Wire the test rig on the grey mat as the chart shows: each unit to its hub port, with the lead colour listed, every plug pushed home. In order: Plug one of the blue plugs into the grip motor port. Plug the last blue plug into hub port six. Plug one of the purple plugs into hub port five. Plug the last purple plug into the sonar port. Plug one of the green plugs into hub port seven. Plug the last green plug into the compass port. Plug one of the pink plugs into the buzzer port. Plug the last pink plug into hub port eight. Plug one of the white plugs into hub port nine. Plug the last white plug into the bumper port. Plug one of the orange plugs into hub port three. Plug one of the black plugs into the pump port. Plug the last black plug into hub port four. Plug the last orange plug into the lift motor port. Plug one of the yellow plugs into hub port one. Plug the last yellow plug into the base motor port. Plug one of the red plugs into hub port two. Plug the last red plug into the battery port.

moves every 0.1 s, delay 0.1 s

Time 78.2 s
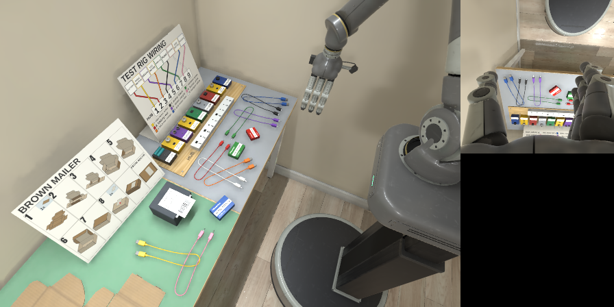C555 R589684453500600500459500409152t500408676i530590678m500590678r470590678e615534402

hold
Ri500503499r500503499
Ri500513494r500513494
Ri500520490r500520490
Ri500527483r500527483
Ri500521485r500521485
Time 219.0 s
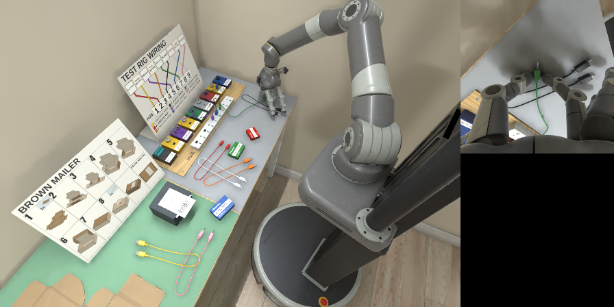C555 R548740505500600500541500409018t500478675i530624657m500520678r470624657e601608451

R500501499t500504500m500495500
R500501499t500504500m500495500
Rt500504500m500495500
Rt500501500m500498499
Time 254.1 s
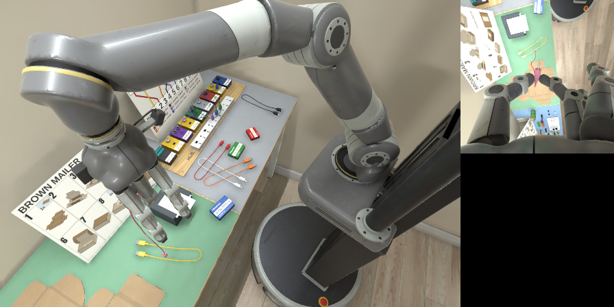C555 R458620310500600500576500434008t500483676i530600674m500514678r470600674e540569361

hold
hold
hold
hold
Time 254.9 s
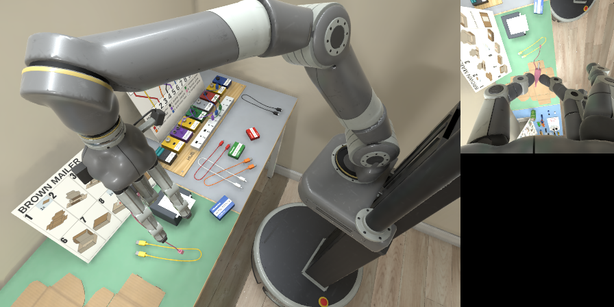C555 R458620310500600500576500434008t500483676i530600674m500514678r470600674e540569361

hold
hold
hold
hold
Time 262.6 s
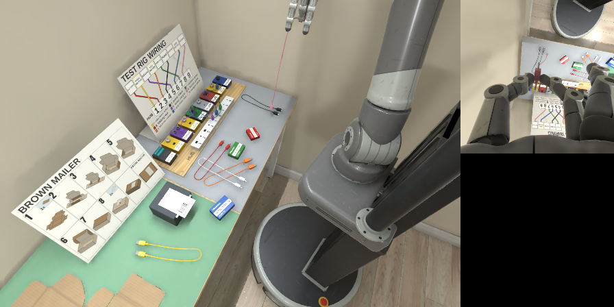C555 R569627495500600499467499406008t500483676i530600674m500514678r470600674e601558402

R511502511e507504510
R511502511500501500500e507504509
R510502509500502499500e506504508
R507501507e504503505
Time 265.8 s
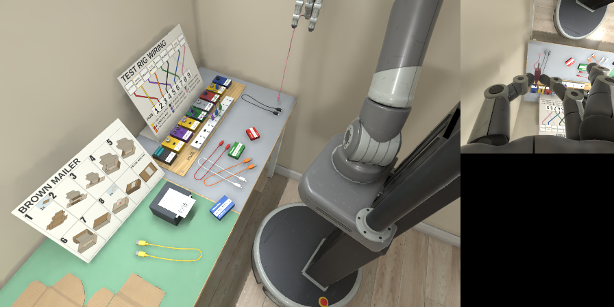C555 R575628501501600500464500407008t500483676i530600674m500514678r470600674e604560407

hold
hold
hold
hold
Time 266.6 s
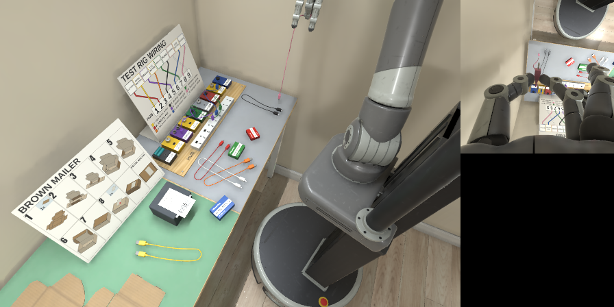C555 R575628501501600500464500407008t500483676i530600674m500514678r470600674e604560407

hold
hold
hold
hold
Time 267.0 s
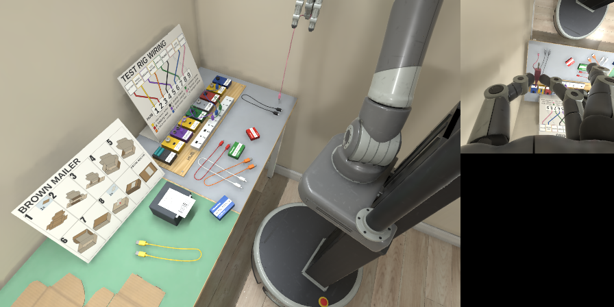C555 R575628501501600500464500407008t500483676i530600674m500514678r470600674e604560407

hold
hold
hold
hold
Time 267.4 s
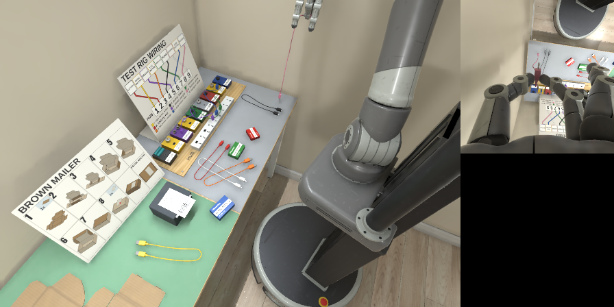C555 R575628501501600500464500407008t500483676i530600674m500514678r470600674e604560407

hold
hold
hold
R500501500
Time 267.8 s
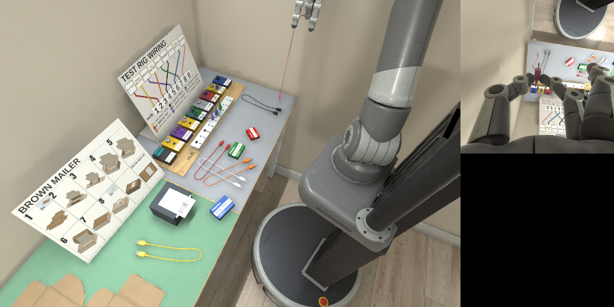C555 R575628501501600500464500407008t500483676i530600674m500514678r470600674e604560407

R500507501500500501500
R498515503501500501500
R493521505
R486524506
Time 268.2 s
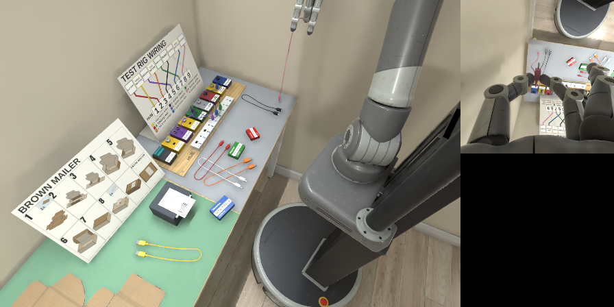C555 R574634502500600500464500407008t500483676i530600674m500514678r470600674e604561408

R482526507
R481526508500499500500
R480525508
R480526508
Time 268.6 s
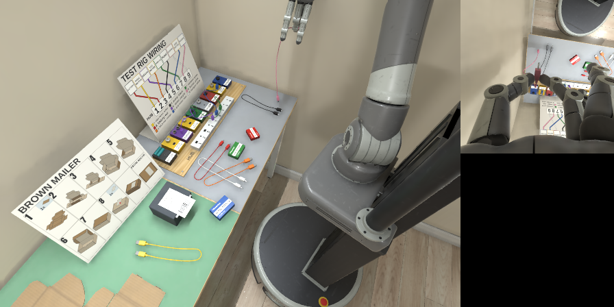C555 R565646506500600500465500406008t500483676i530600674m500514678r470600674e602564415

R478528508501499501500
R477531507501497501500
R475535505500495500500
R472539503500493500500
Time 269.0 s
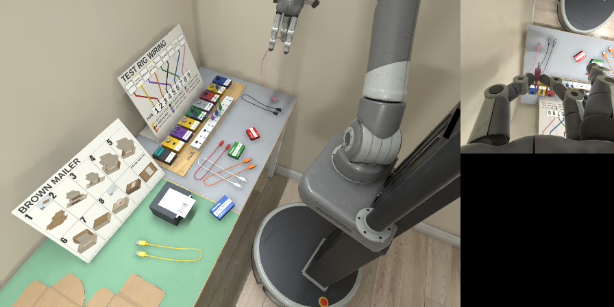C555 R555660509500600500469500405008t500483676i530600674m500514678r470600674e599570423

R470543501501491501500
R468545498501490501500
R467545497501489500500
R466544497501487500500e488521519
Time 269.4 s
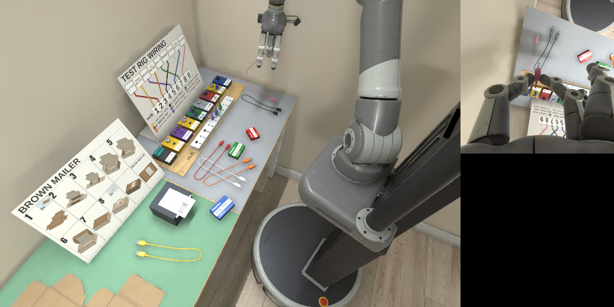C555 R541679508500600500484500401008t500483676i530600674m500514678r470600674e593578431

R463543496501486500500e487523519
R461541494501485501500
R458539493501483501500
R457539492500482500500
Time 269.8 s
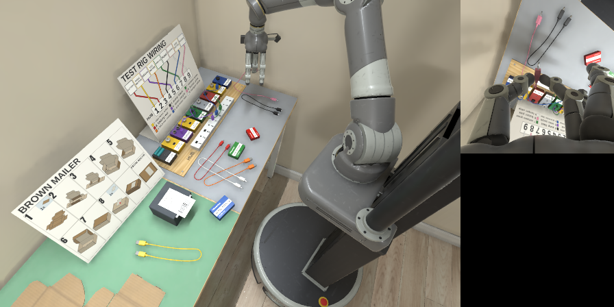C555 R524698506500600500507500400008t500483676i530600674m500514678r470600674e585589439

R459539492500483500500
R463539493501484501500
R472540495501488501500
R483540497501493501500
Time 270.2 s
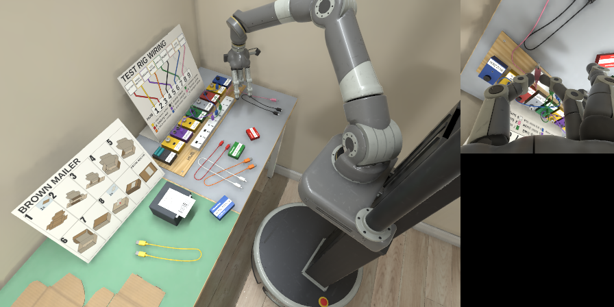C555 R508716502500600500530500405008t500483676i530600674m500514678r470600674e574602445

R493537500
R499530501
R500517500
R500505499500500500500
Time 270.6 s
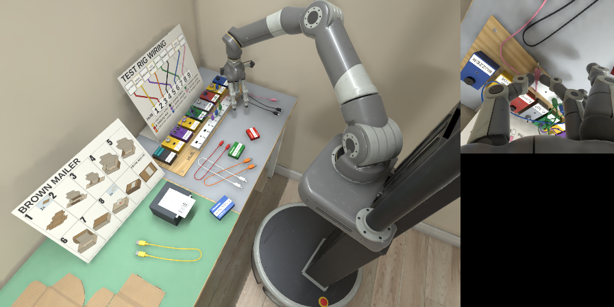C555 R506729502500600500532500405008t500483676i530600674m500514678r470600674e571610448

hold
hold
R502506500
R503512499500500499500
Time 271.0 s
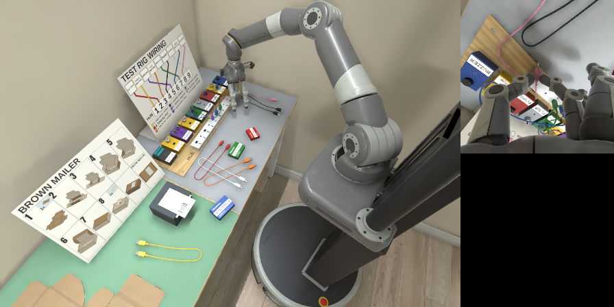C555 R506730502500600500532500405008t500483676i530600674m500514678r470600674e571610448

R504512499502499495500
R502508500504499490500
R501505499505500485500
R500505499505501482500
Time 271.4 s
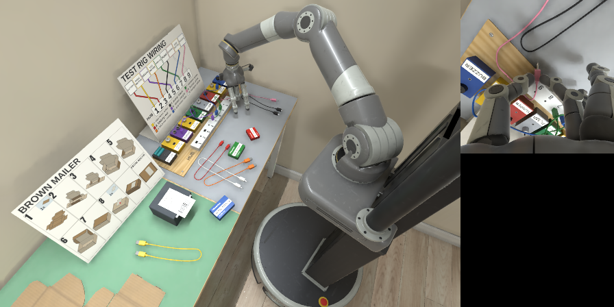C555 R507734502513599505533500406007t500484676i530600674m500514678r470600674e563612445

R500503500506500481500
R500503500507500481500
R499504500507500481500m500493498
R498504500507500481500
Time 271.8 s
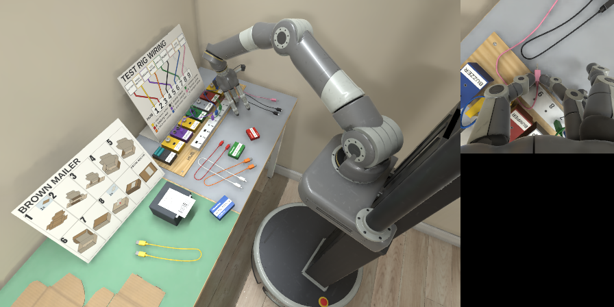C555 R508735502539591514533500406006t500484675i530600674m500514678r470600674e545620439

R498505499507500481500
R498506499506500483500
R497505499504500488500
R498503499503500494500
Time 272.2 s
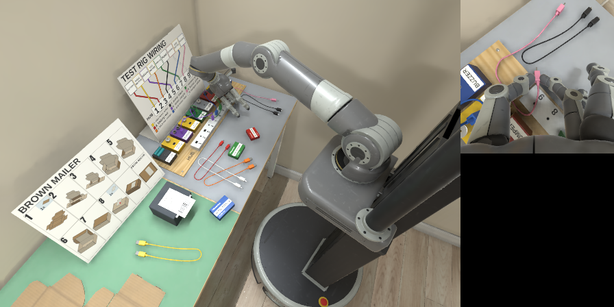C555 R508737502559578520533500406006t500484675i530600674m500513678r470600674e533635432

hold
R500500499500500499500
R502495501499500501500
R504487502499500504500
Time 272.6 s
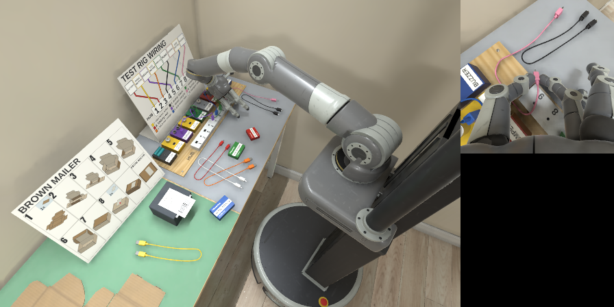C555 R508737502560577521533500406005t500484675i530600674m500513678r470600674e532635431

R505479502498500508500t500504499m500492497
R504477501497500510500
R502485501497500507500e520476508
R501495500e509493505
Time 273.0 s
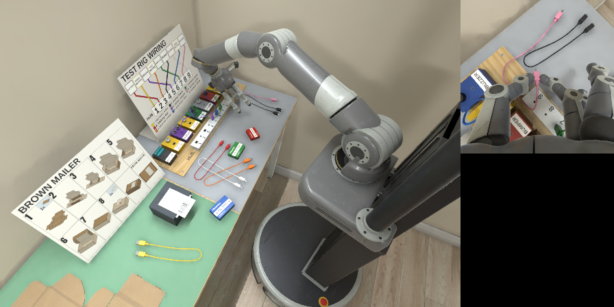C555 R509728503550584518533501406007t500483676i530600674m500513679r470600674e540621435

hold
hold
hold
hold
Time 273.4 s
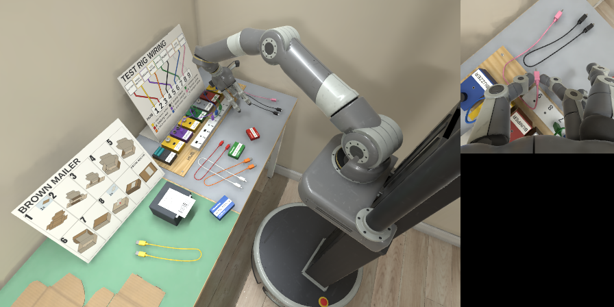C555 R509728503550585518533500406007t500483676i530600674m500514679r470600674e540621435

R505486501497500508500t500508497i500501499m500488495r500502499
R510471502495501517500t500515493i500503498m500478489r500503498
R512462509493507524500t500523489i500501499m500467481r500502499
R505465517491514528500t500524488i500498501m500465480r500498501
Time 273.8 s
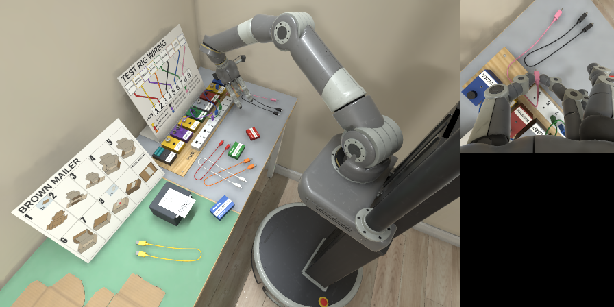C555 R512719504531594510529501404006t500484675i530602672m500513678r470602673e555607439

R492477529493521527500t500523489i500495503r500495503
R483489537495528523500i500495503m500465480r500494503
R478498539497531521500i500496502
R477500540499531520500i500497501r500497501
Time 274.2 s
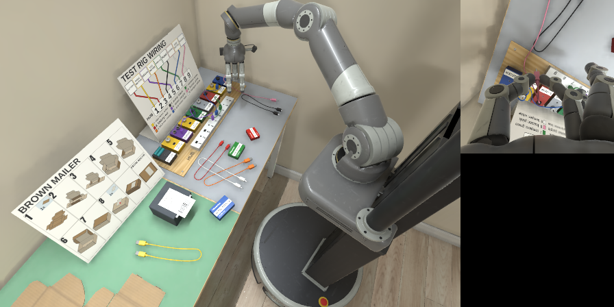C555 R505713518497600497491497400005t500485675i530597675m500513678r470597675e566613447

R478501539502531520500
R479504537505530519500
R483512527505522515500
R488522517504513509500
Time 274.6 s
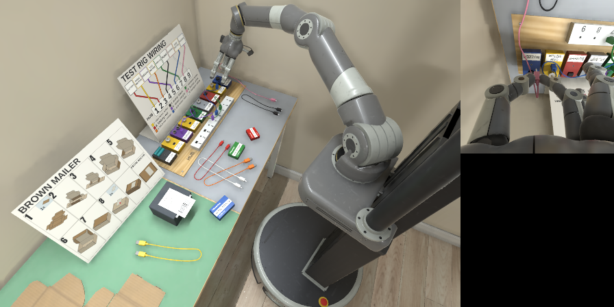C555 R495715533473596507452493412005t500485675i530595676m500513678r470595676e570621451

R492526509503507505500
R496524504
R499514501501500501500
hold
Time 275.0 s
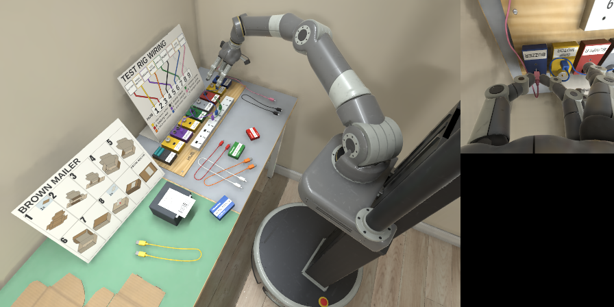C555 R493724535470595510447492415005t500485675i530595676m500513678r470595676e569627452

hold
hold
R500505501499500501500
R500510501
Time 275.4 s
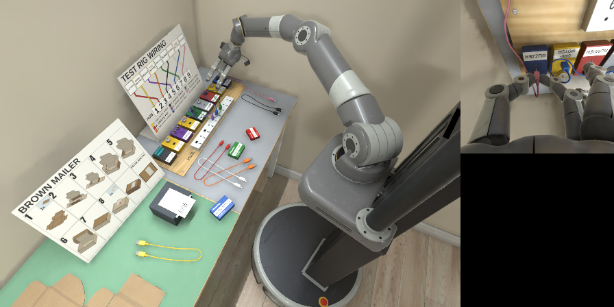C555 R493725535469594510447492415005t500485675i530595676m500513678r470595676e569628453

R500510501499499501500
R499507500
R500506500
R500506500
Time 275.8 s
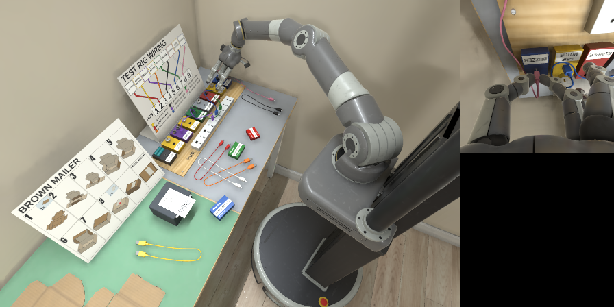C555 R493729536468594509448491415005t500485675i530595676m500513678r470595676e569631453

hold
R500503500
hold
hold
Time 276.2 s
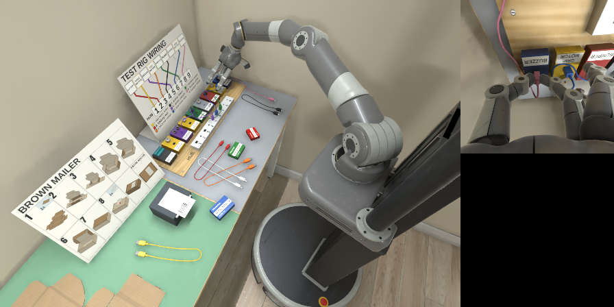C555 R493729536468594509448491415005t500485675i530595676m500513678r470595676e569632453

R500504500
R500508500
R500510500
R499511500
